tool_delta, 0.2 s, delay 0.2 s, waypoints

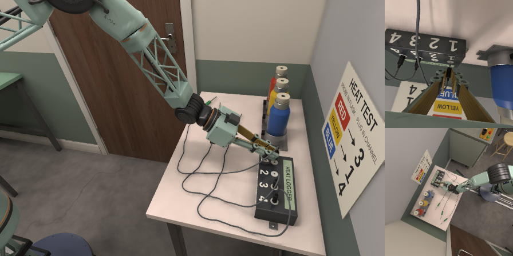R 243 618 575, 85 48 -23, 27 0 96, 14. Camera 731, -5 64 77, 100 7 0

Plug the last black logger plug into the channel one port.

R504500502501500498486
